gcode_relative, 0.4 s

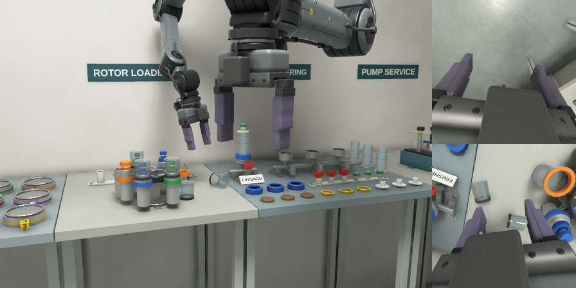R 64 -277 164, -12 15 -98, 99 1 -12, 63. L 505 294 301, 0 0 -100, 0 -100 0, 94. Base. Camera 957 655 394, -71 -68 -18, -69 72 0

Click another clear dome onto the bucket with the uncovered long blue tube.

T1 G91 G1 X-69.0 Y19.7 Z-43.3 A-16.1 B2.3 C0.4 S62.6
